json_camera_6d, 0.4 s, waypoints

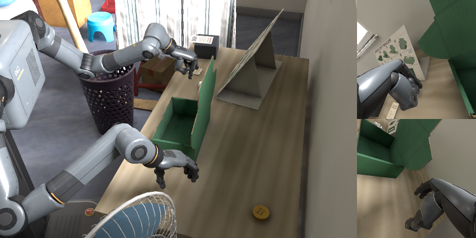R -9 177 1065, 11 80 60, 88 -36 32, 69, tips 16 4 124, 27 90 125, 6 90 125, -16 90 121. L 45 -175 1437, 14 76 63, -98 21 -3, 0, tips 23 -43 81, 23 -47 124, 6 -44 75, -13 -40 67. Base. Camera 926, -2 -76 -64
{"right": {"position": [-0.009, 0.177, 1.065], "rotation": [-0.469, -0.486, 0.737, 0.876, -0.361, 0.320], "gripper": 0.069, "thumb": [0.016, 0.004, 0.124], "index": [0.027, 0.090, 0.125], "middle": [0.006, 0.090, 0.125], "ring": [-0.016, 0.090, 0.121]}, "left": {"position": [0.045, -0.175, 1.437], "rotation": [0.154, 0.616, -0.773, -0.978, 0.207, -0.029], "gripper": 0.000, "thumb": [0.023, -0.043, 0.081], "index": [0.023, -0.047, 0.124], "middle": [0.006, -0.044, 0.075], "ring": [-0.013, -0.040, 0.067]}, "base": [0.000, 0.000, 0.000]}

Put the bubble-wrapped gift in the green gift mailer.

{"right": {"position": [0.114, 0.201, 1.026], "rotation": [-0.071, -0.603, 0.794, 0.994, -0.109, 0.006], "gripper": 0.070, "thumb": [0.017, 0.004, 0.124], "index": [0.028, 0.089, 0.125], "middle": [0.006, 0.090, 0.125], "ring": [-0.016, 0.090, 0.121]}, "left": {"position": [0.086, -0.230, 1.501], "rotation": [0.493, 0.554, -0.671, -0.868, 0.365, -0.336], "gripper": 0.000, "thumb": [0.023, -0.044, 0.080], "index": [0.023, -0.048, 0.124], "middle": [0.006, -0.044, 0.076], "ring": [-0.013, -0.040, 0.067]}, "base": [0.000, 0.000, 0.000]}
